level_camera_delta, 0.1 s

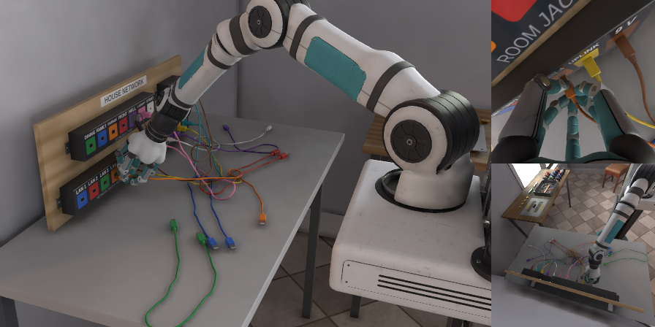R -289 644 1314, -51 85 14, 81 53 -26, 13, tips 0 -23 147, 12 -1 145, 6 8 142, -7 8 142, -13 1 144. Base. Camera 707, 1 41 91, 100 -3 0

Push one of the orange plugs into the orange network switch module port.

R491497504500500500509t500532477i462510464m480472469r521472470l539506464 B500500500
